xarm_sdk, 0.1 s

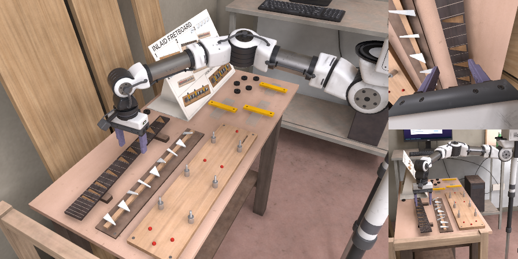R 798 350 67, 0 0 -100, 99 17 0, 70. Base. Camera 175 887 753, 46 -64 -62, -82 -57 -2
arm.set_servo_cartesian([797.8, 350.3, 66.8, 179.9, 0.3, 99.7])
arm.set_gripper_position(541)
base.move(0.0, 0.0, 0.0)

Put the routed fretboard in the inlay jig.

arm.set_servo_cartesian([800.6, 350.9, 62.8, 179.9, 0.3, 99.7])
base.move(0.0, -0.1, 0.0)
